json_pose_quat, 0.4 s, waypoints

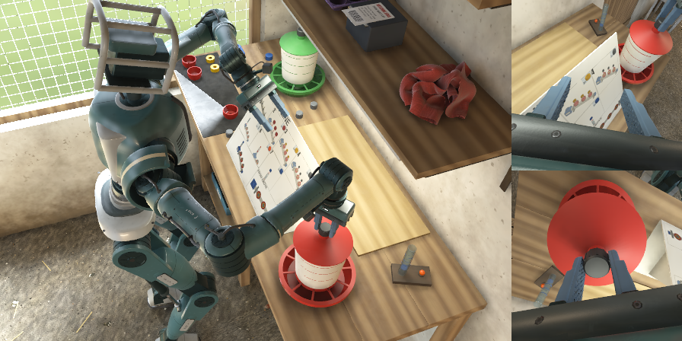R 440 -397 246, 0 0 -100, -66 75 0, 32. L 407 -53 320, 46 -64 -62, -81 -58 0, 68. Base. Camera 51 -1108 1346, 18 64 -75, 97 -25 2
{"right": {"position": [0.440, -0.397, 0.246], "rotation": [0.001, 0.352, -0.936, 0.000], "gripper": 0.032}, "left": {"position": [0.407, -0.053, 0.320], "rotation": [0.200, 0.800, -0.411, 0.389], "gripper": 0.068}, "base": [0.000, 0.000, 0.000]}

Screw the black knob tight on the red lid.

{"right": {"rotation": [0.001, 0.346, -0.938, 0.000], "gripper": 0.042}, "left": {"position": [0.406, -0.054, 0.321]}}
